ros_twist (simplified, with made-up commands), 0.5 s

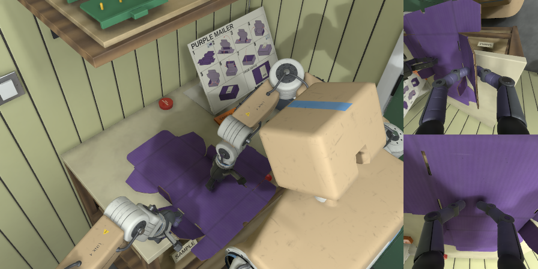R 385 -66 18, 21 1 -98, -7 100 0, 21, tips 0 -19 145, 0 19 145. L 323 166 86, 16 -46 -88, 0 89 -46, 5, tips 0 14 144, 0 -8 144. Base. Camera -123 451 1053, 50 -45 -74, -67 -75 0

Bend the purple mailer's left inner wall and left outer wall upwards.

right_twist: {linear: {x: 0.000, y: 0.000, z: 0.000}, angular: {x: 0.00, y: 0.00, z: 0.00}}
right_gripper: {position: 0.041}
right_thumb: {thumb_x: 0.000, thumb_y: -0.007, thumb_z: 0.003}
right_index: {index_x: 0.000, index_y: 0.004, index_z: 0.003}
left_twist: {linear: {x: 0.042, y: -0.122, z: 0.069}, angular: {x: 0.00, y: 0.00, z: 0.00}}
left_gripper: {position: 0.030}
left_thumb: {thumb_x: 0.000, thumb_y: 0.025, thumb_z: 0.004}
left_index: {index_x: 0.000, index_y: -0.022, index_z: 0.005}
cmd_vel: {linear: {x: 0.000, y: 0.000}, angular: {z: 0.000}}
